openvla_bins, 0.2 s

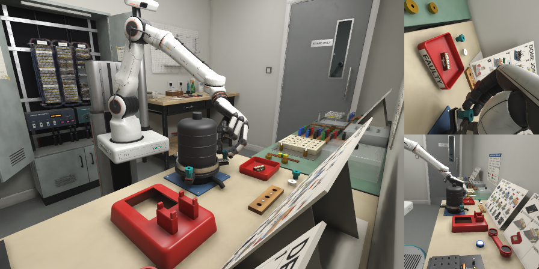R 83 58 753, -34 92 -21, 82 18 -54, 19, tips 21 47 176, 34 87 179, 9 87 178, -14 57 91, -30 56 82. Base. Camera 361, 1 -96 -29

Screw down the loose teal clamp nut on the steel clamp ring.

129 128 127 127 183 145 7 128 130 128 128 127 128 128 127 127 128 128 126 128 129 126 128 128 128
